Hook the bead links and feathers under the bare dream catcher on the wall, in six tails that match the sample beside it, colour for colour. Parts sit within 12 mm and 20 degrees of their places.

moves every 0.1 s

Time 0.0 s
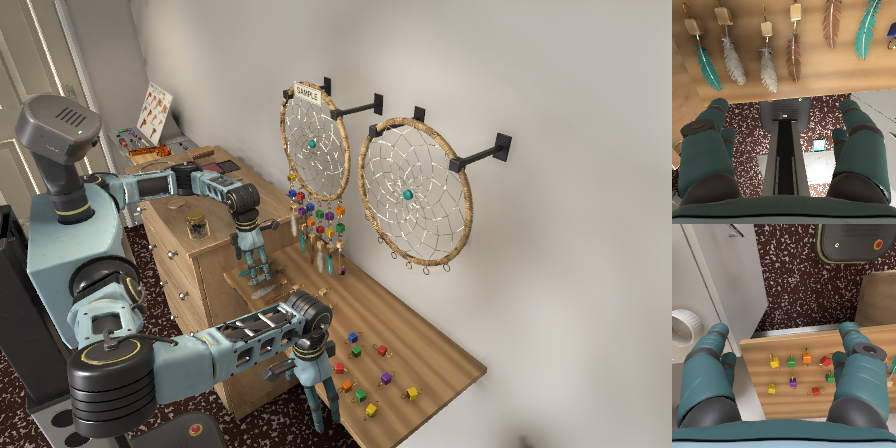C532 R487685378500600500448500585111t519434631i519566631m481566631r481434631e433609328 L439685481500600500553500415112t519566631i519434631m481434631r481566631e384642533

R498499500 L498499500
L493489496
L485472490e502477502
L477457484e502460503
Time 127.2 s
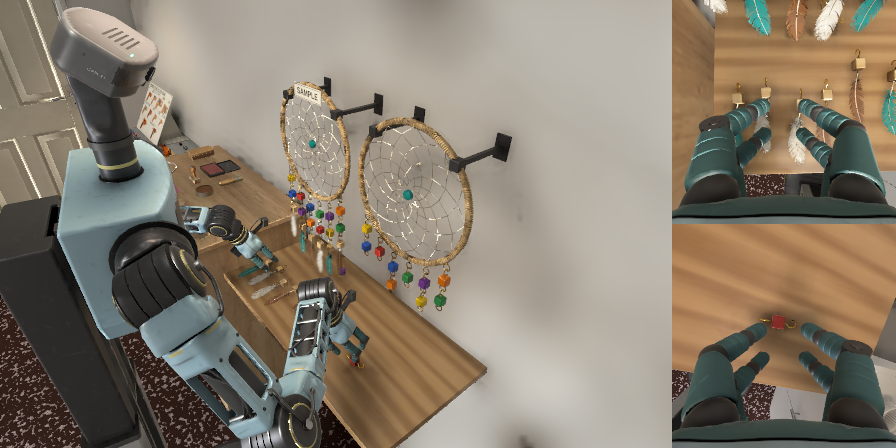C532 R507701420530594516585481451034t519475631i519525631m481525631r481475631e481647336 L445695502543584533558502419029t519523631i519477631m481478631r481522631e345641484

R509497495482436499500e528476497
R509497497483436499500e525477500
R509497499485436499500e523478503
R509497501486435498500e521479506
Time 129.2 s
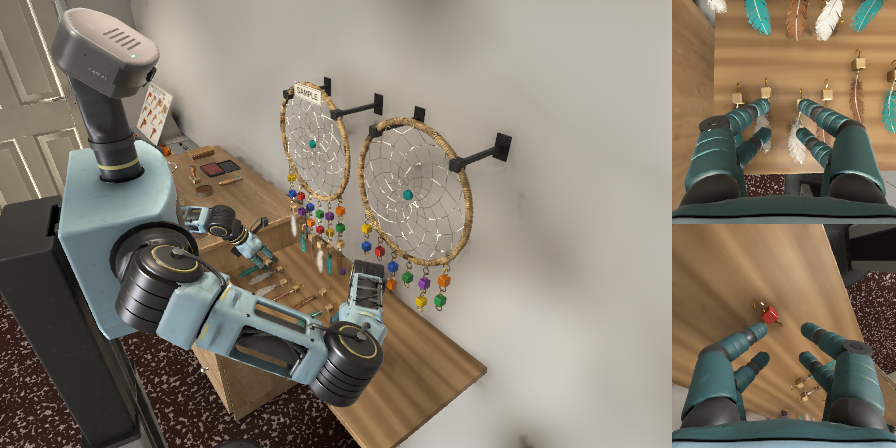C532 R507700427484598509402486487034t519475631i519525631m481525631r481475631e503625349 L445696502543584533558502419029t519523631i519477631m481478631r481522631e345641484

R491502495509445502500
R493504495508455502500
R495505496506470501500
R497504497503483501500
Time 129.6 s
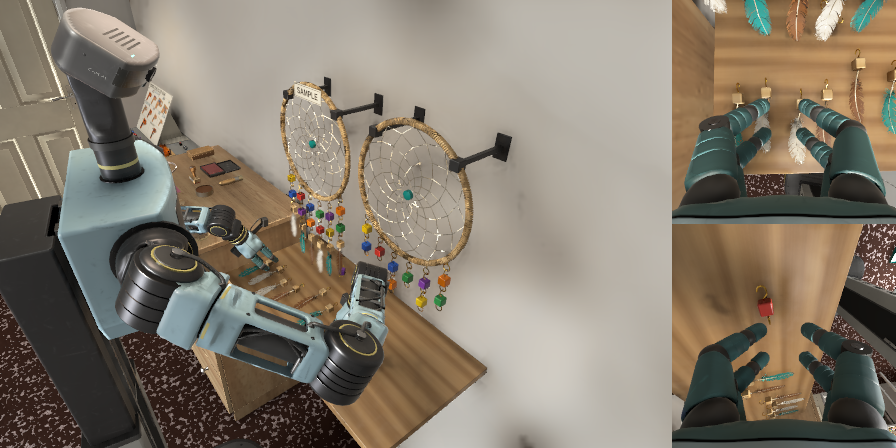C532 R505701426477597507424487437034t519475631i519525631m481525631r481475631e503625350 L445696502543584533558502419029t519523631i519477631m481478631r481522631e345641484

R498503498501492500500
R499501499
hold
hold
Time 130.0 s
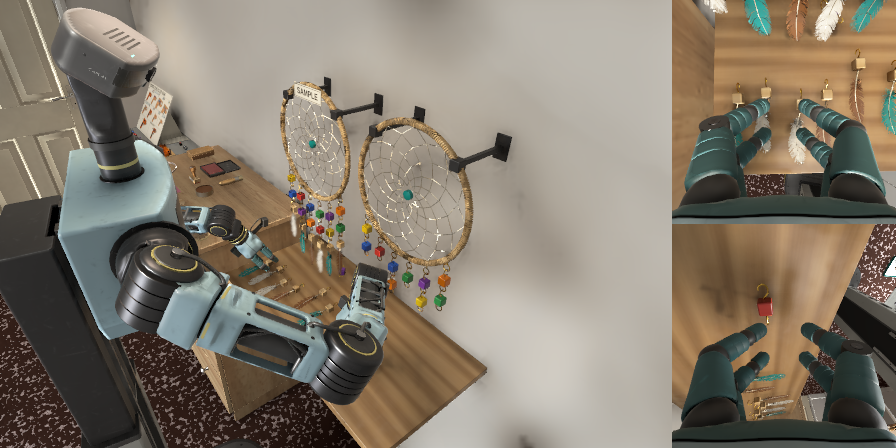C532 R504702425477597507428488431034t519475631i519525631m481525631r481475631e503625350 L445696502543584533558502419029t519523631i519477631m481478631r481522631e345641484

R500507499500499500500
R500514499500498500500
R500520499
R500520500501498499500
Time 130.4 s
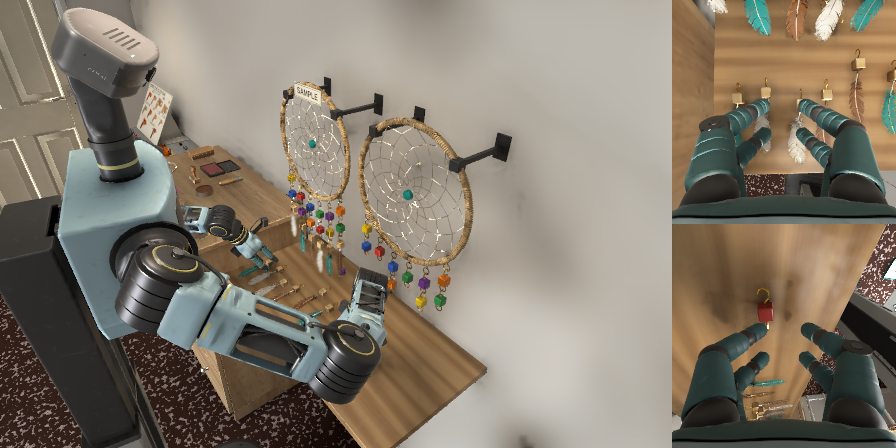C532 R505706425476597506430487430034t519475631i519525631m481525631r481475631e502627351 L445695502543584533558502419029t519523631i519477631m481478631r481522631e345641484

R500517500
R500514500
R501510501500500500500
R503508503
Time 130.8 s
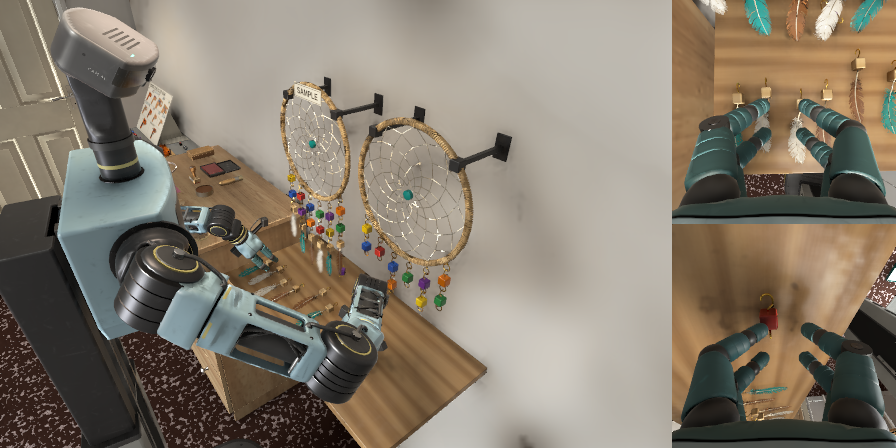C532 R505710426477597507430489429032t519477630i519525631m481525631r481475631e501629353 L445695502543584533558502419029t519523631i519477631m481478631r481522631e345641484

R505508504501500499500
R507509506503500498500t500497501
R509509508504500496500t500495502
R509509508505500496500t500496502
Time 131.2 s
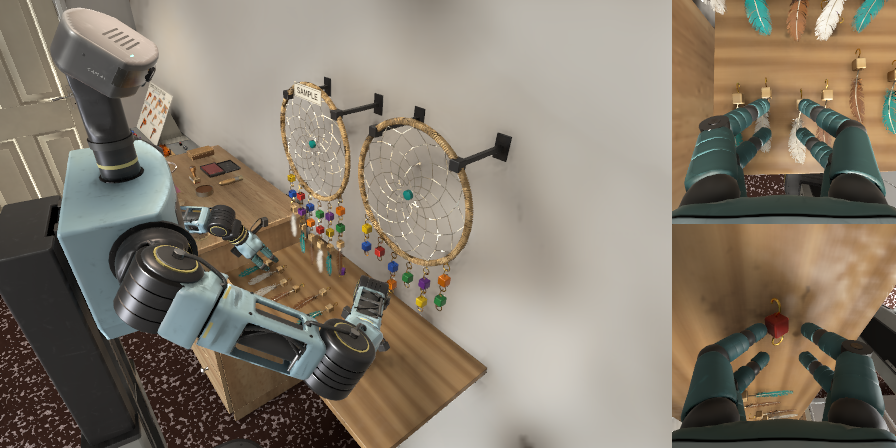C532 R508713429480598509430493429035t518474631i519525631m481525631r481475631e500630355 L445696502543584533558502419029t519523631i519477631m481478631r481522631e345642484

R509506508505501495500t500499501
R507506507505501495500t500501500
hold
R502502502502500498500
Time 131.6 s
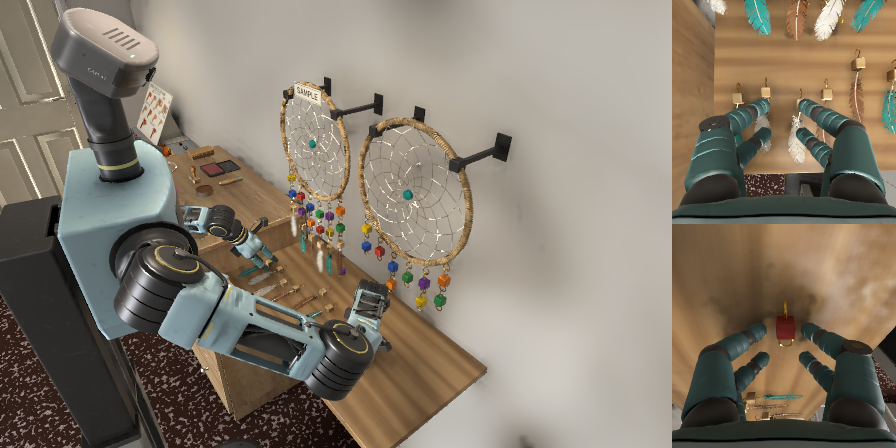C532 R510714431485598514429499429035t518474632i519525631m481525631r481475631e500631355 L445695502543584533558502419029t519523631i519477631m481478631r481522631e345641484

hold
R500500500t500507500i500494500m500494500r500506500
Rt500504499i500496499m500496499r500504499
Rt500513496i500482494m500482494r500518494
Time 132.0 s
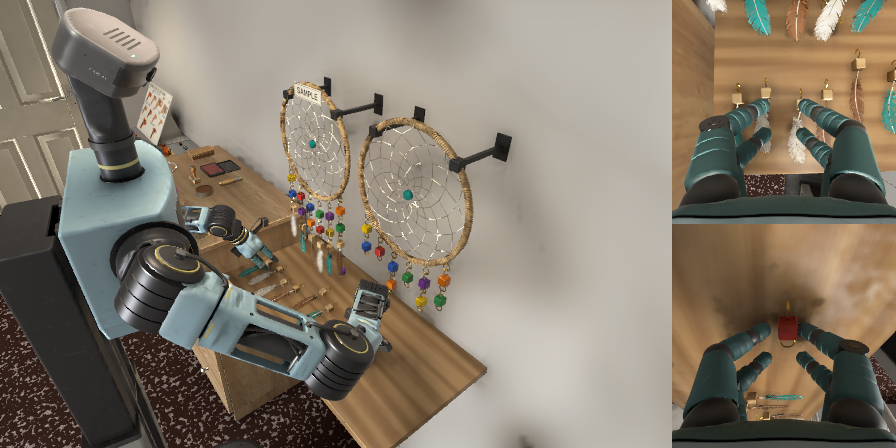C532 R511715431485598514429500429027t518479631i519522631m481522631r481478631e500631355 L445696502543584533558502419029t519523631i519477631m481478631r481522631e345641484

Rt500506500i500495500m500495500r500504500
Rt500503501r500502501
Rt500496501i500505502m500501503r500499503
Rt500504498i500493498m500495499r500505499
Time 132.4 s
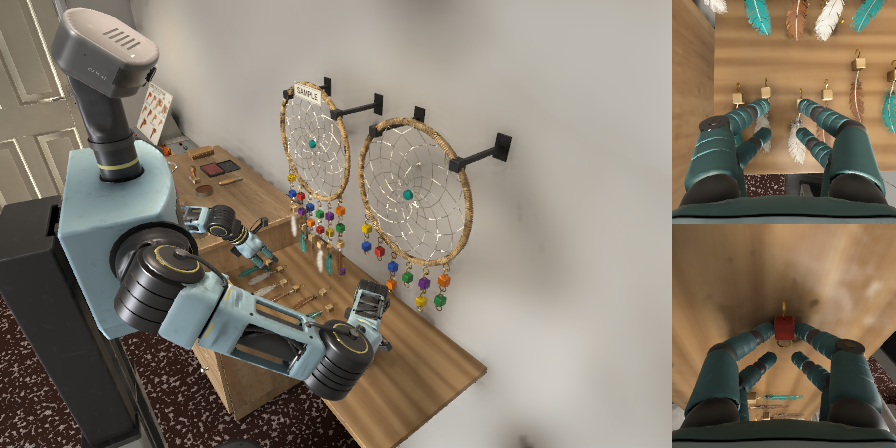C532 R510715431485598514429500429020t518482631i519519631m481516631r481484631e500631355 L445696502543584533558502419029t519523631i519477631m481478631r481522631e345641484

Rt500517493i500476490m500477490r500523490
Rt500526487i500463479m500466479r500534479
Rt500526487i500464477m500469479r500530479
Rt500523489i500466480m500477485r500523485
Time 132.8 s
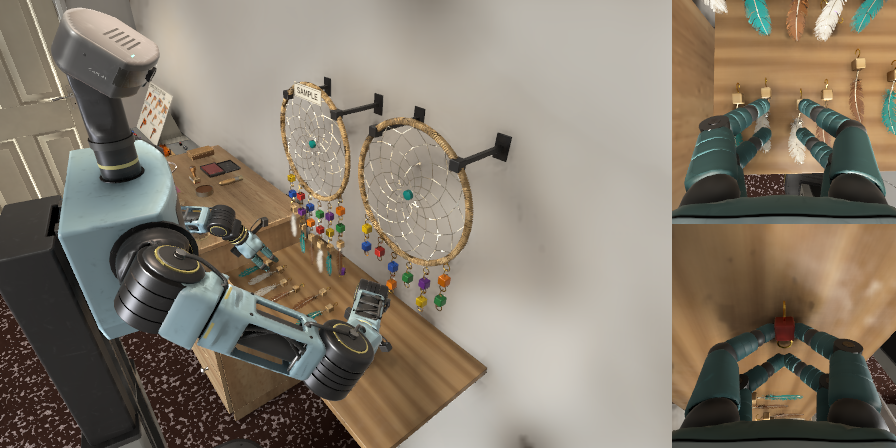C532 R510715431485598515429500429013t518486630i519516630m481505627r481495627e500631355 L445696502543584533558502419029t519523631i519477631m481478631r481522631e345641484

Rt500520491i500469483m500480488r500519488
Rt500518492i500471485m500482490r500517490
Rt500517493i500473486m500484491r500516491
Rt500516493i500474487m500485491r500514492
Rt500516494i500475489m500487493r500513493
Rt500515494i500477489r500512493
Rm500488494r500512494
Rt500513495i500478490m500489495r500511495
R500493499500502500500t500512496i500480492m500491496r500509496
R501483500500507499500i500481492m500492496r500508496e505491494
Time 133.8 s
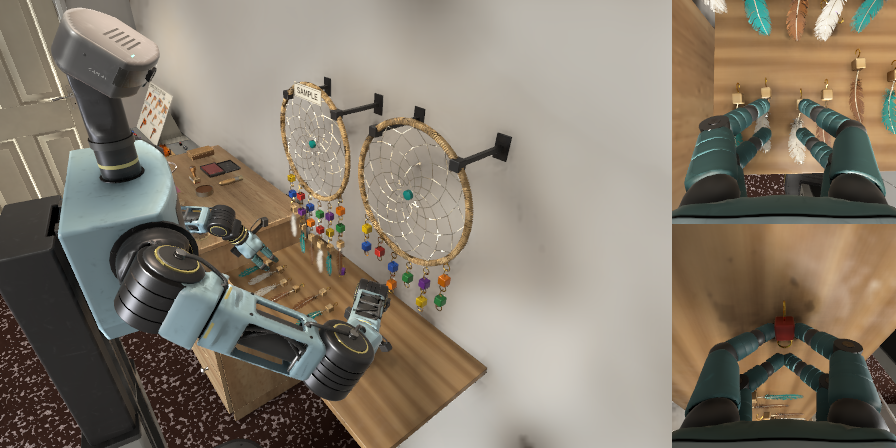C532 R511714431485598515429500430014t518486630i519516631m481506628r481494627e500631355 L445696502543584533558502419029t519523631i519477631m481478631r481522631e345641484

R504474501501517499500t500511496i500482492m500493496r500507496e507488489
R507473502501531499500t500510496i500484493m500494497r500506497
R510475502502544499500t500509497i500485494m500496498r500504498
R512478502503554500500t500508497i500486495m500497499r500503499
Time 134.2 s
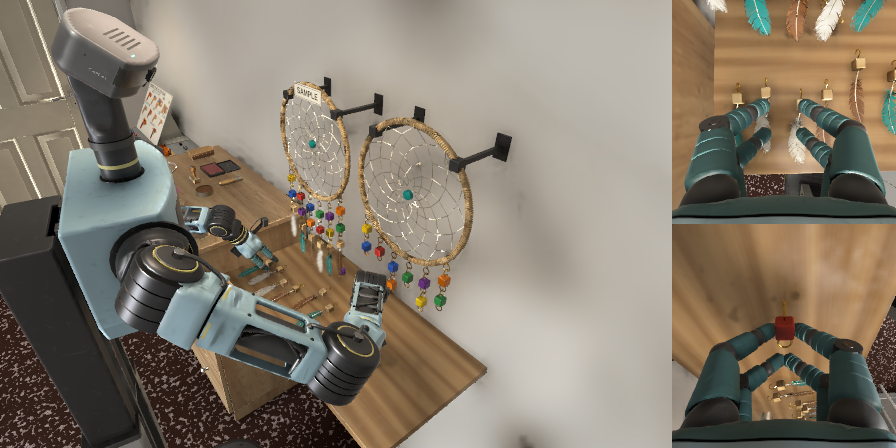C532 R513706432491598519412501452014t518486630i519516631m481506628r481494627e502627351 L445696502543584533558502419029t519523631i519477631m481478631r481522631e345641484

R514479501505559501500
R515480499507562502500i500487495r500503499
R516480497510562503500t500507497m500497498
R515480496512562505500i500488496m500498499r500502499
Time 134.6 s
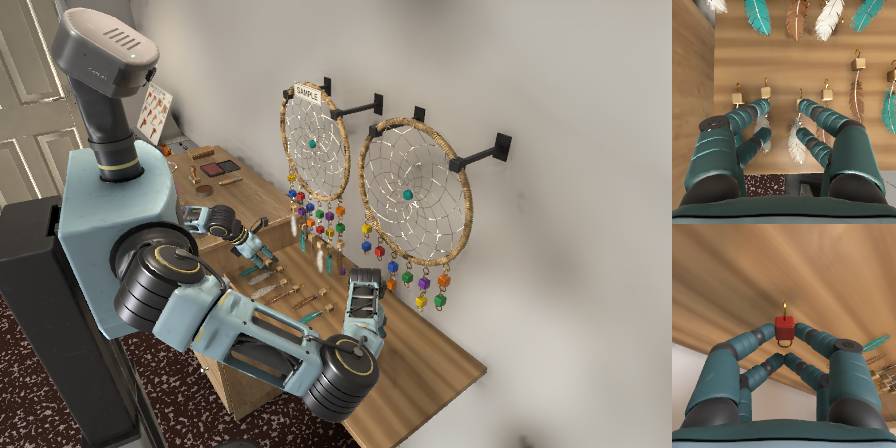C532 R519699432508596528404500526015t518485630i519516631m481506628r481493628e501628345 L445696502543584533558502419029t519523631i519477631m481478631r481522631e345641484

R514480494515562506500t500507498
R513481493517561507500t500508498i500486495m500497499r500503499
R512481491520560508500t500509497i500485494m500495498r500505498
R511482491522559509500m500496498
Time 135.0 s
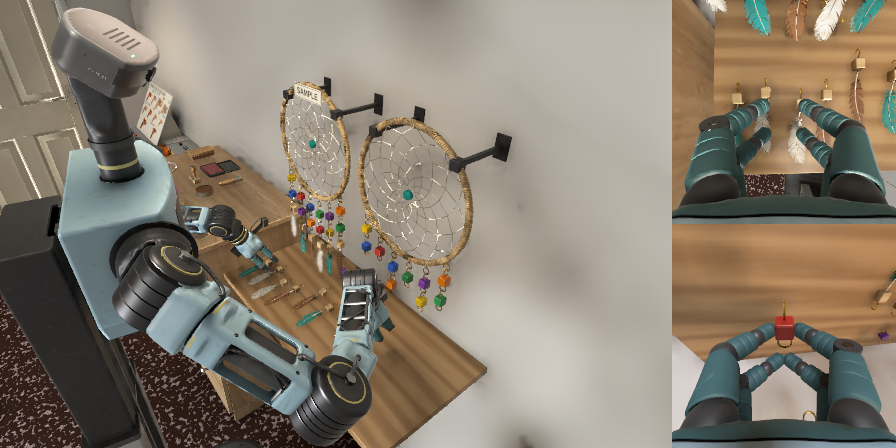C532 R523693431520592535436486575015t518485631i519516631m481506628r481493628e498630338 L445695502543584533558502419029t519523631i519477631m481478631r481522631e345641484

R510483489524558510500t500508497i500487495m500497499r500503499
R508483489526557511500t500507497i500489495m500499499r500501499
R506484490528556512500t500506498i500489496e481512480
R505485490530555513500i500490497m500500499r500500499
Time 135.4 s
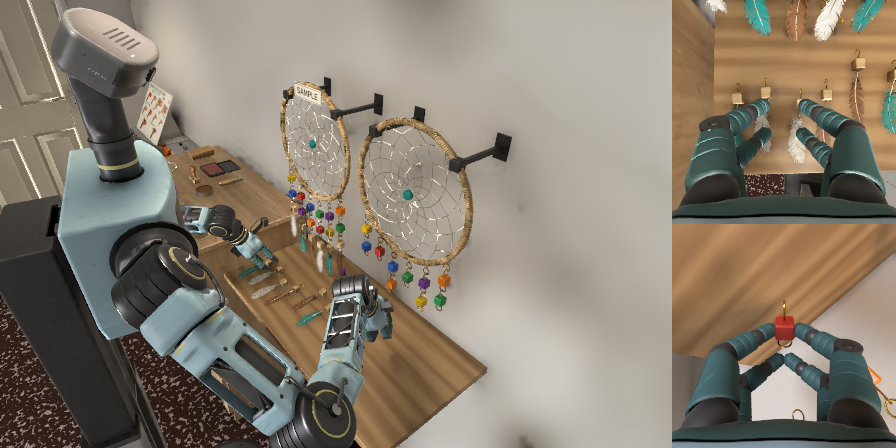C532 R527687427536583542504453588015t518485631i519517631m481507628r481493628e492634330 L445695502543584533558502419029t519523631i519477631m481478631r481522631e345641484

R503487491533553514500t500507498i500487496m500498499r500502499
R502488492535551515500t500509497i500486494m500496498r500504498
R501489493537550516500i500485494m500495498r500505498
R500489495538548516500
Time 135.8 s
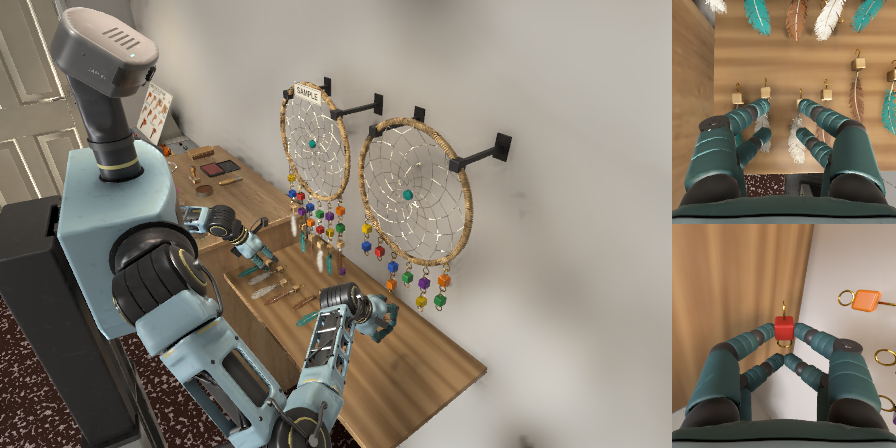C532 R528683426547574548551433554015t518485631i519516631m481506627r481493627e484640325 L445695502543584533558502419029t519523631i519477631m481478631r481522631e345641484

R499489497540546517500i500486495m500496499r500504499
R499490499542544517500t500508497i500487495m500497499r500503499
R499490501544542518500e453530506
R499490502545541519500i500488495m500498499r500502499
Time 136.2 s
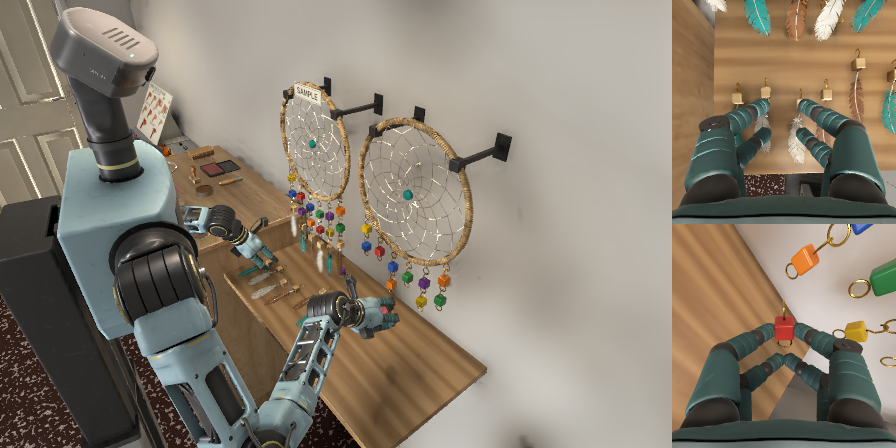C532 R528679425558562552577437489015t518485631i519516631m481506628r481493628e470649325 L445695502543584533558502419029t519523631i519477631m481478631r481522631e345641484

R500489504546538519500t500507497
R501488506547536519500i500489496
R503489507544531517500
R505491508537524514500t500509497i500486495m500496498r500504498e458517533
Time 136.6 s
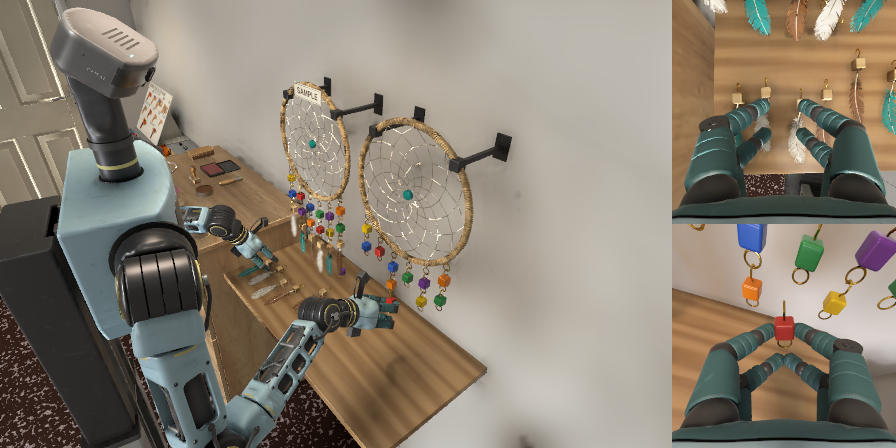C532 R529675427568549555571476434015t518485630i519516631m481507628r481493628e452659332 L445695502543584533558502419029t519523631i519477631m481478631r481522631e345641484

R506493508527516510500t500510497i500484494m500494498r500506498e474510527
R506496507516509506500t500510496i500483493m500494497r500506497e488505518
R505498504
R502499502503502501500t500509497i500485494m500495498r500504498
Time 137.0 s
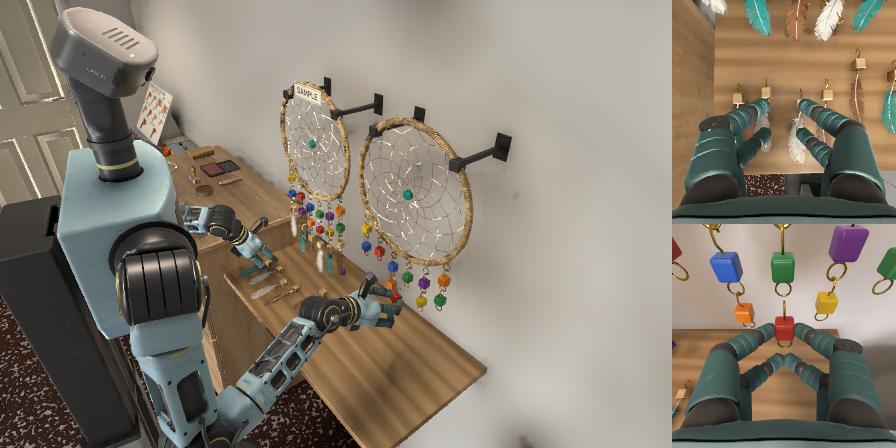C532 R531674430571542556562500421014t518486630i519516631m481506628r481494627e446661339 L445695502543584533558502419029t519523631i519477631m481478631r481522631e345641484

Ri500486494m500496498
Rt500508497
Ri500486495m500497498r500503498
Ri500487495r500503499
R500499500
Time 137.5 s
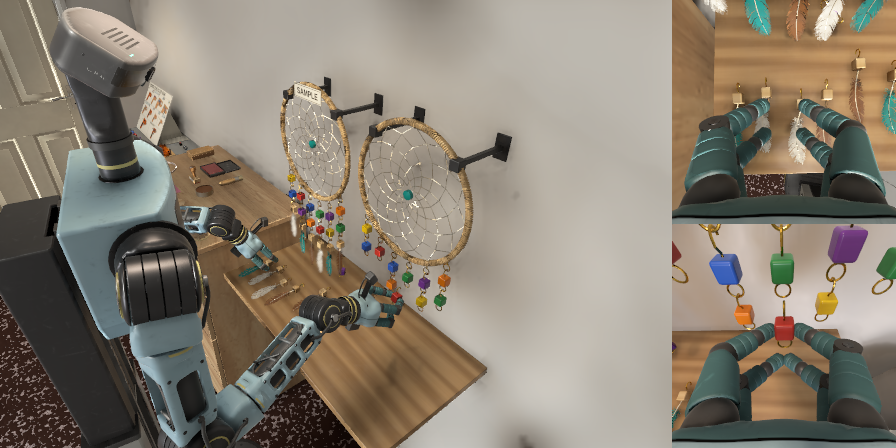C532 R532674430572542555561500421015t518485631i519516631m481506627r481493627e445661340 L445695502543584533558502419029t519523631i519477631m481478631r481522631e345641484

R502499502
R505499505t500509497i500485494m500496498r500504498
R508499507
R510499508
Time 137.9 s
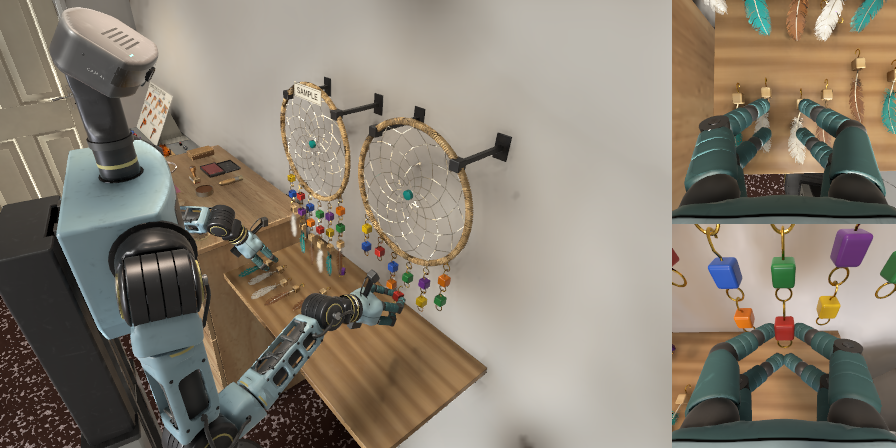C532 R533673431572542555561500421014t518485631i519516631m481506627r481493628e447661341 L445695502543584533558502419029t519523631i519477631m481478631r481522631e345641484

R510500508
R509500506
R506502504
R503503502
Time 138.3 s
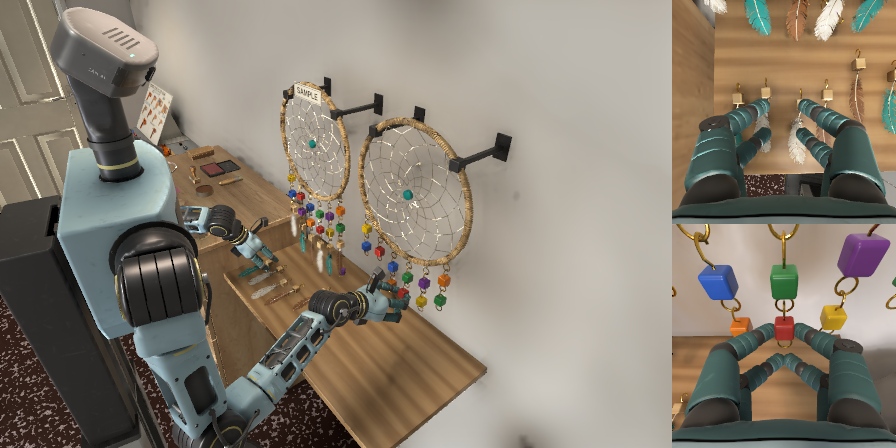C532 R536674434572542555561500421014t518485631i519516631m481506627r481494627e450662344 L445696502543584533558502419029t519523631i519477631m481478631r481522631e345641484

R501506501
R500507500
R499507499
R499506498
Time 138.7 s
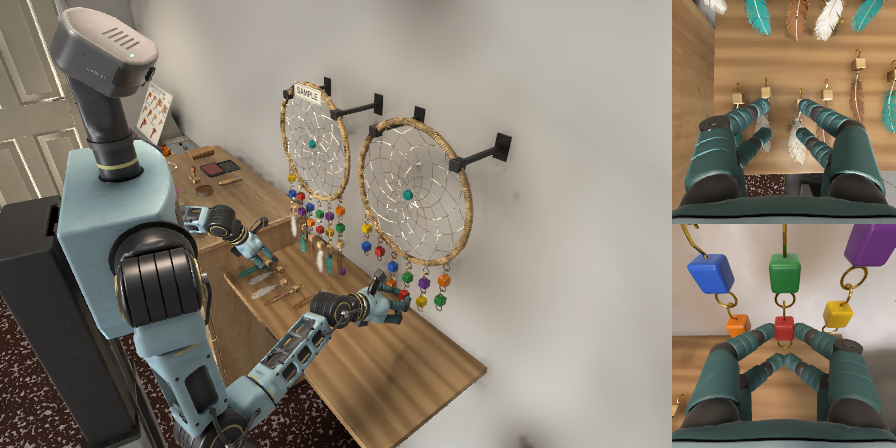C532 R537676434572542555561500421014t518485631i519516631m481506627r481494627e449662345 L445696502543584533558502419029t519523631i519477631m481478631r481522631e345641484

R499504498
hold
hold
hold
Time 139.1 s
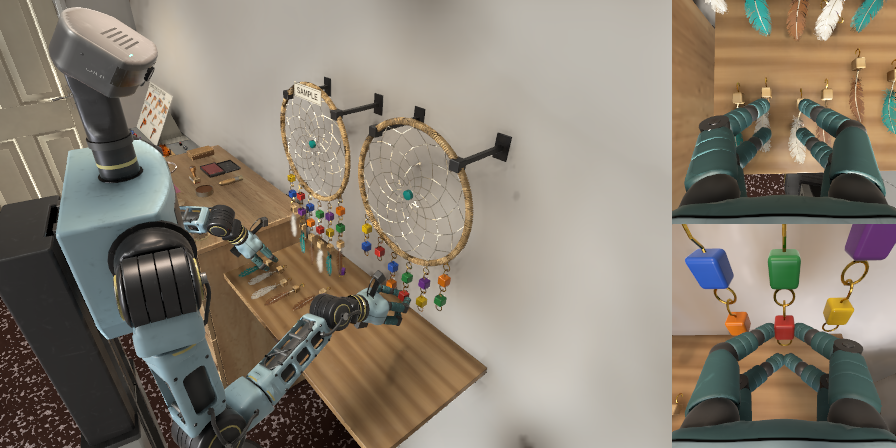C532 R537676434572542556561500421014t519485631i519516631m481506627r481494627e449662345 L445695502543584533558502419029t519523631i519477631m481478631r481522631e345641484

R499501499500500500500t500507498i500489496m500497499r500503499 L502500498t500503500i500497500m500497500r500503500
R499499499t500502500i500496499m500499500r500501500 L506501496
Rt500499500i500501500m500501500r500499500 L515504491
Rt500497500i500503500m500503500r500497500 L526507486500499500500
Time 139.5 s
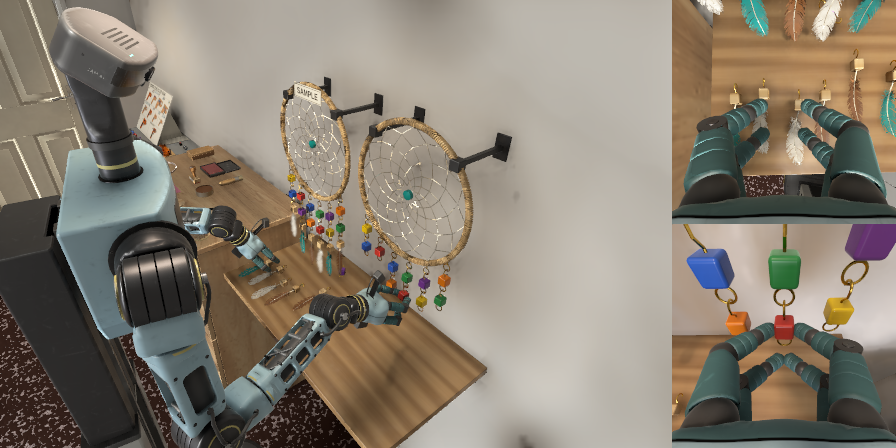C532 R536676434572541556561500421016t519484631i519517631m481507628r481493628e449662345 L446696501543584533558502419034t519525631i519475631m481475631r481525631e347643483

R499499498t500495500i500505500m500505500r500495500 L539512480500499499500
R497499497t500493500i500507500m500510502r500489502 L549514475500498499500e548535485
R491499492t500495500i500504500m500511503r500489503 L555516471500499498500
R486500485499500501500t500498500m500510503r500490503e491498484 L558516469500499498500
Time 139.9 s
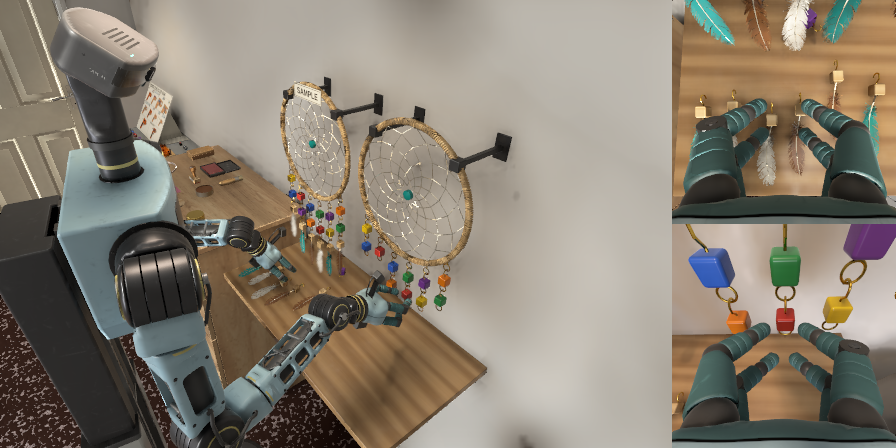C532 R536676434572542556561500421029t519478631i519523631m481515629r481485629e448662344 L461701494543584534560502420035t519525631i519475631m481475631r481525631e361654479

R484501473497500504500m500507502e493495473 L559516468500499498500
R486502461495500507500r500496501e498491464 L558516470499499498500
R493505448491500512500e509486456 L549518483
R500507440488500516500e518481452 L537521497
